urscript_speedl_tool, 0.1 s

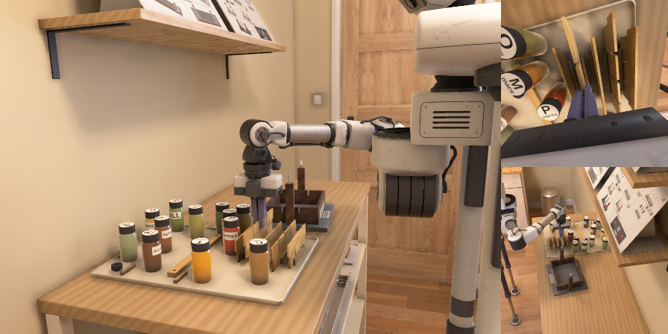R 10 337 1006, 0 100 0, 94 0 -35, 3. Base. Camera 422, -1 19 98, 100 4 0

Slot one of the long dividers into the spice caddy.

speedl(in_tool([0.118, -0.013, -0.154, 0.01, 0.00, -0.04]), a=5)
rq_move(255)
set_base([0.000, 0.000, 0.00])
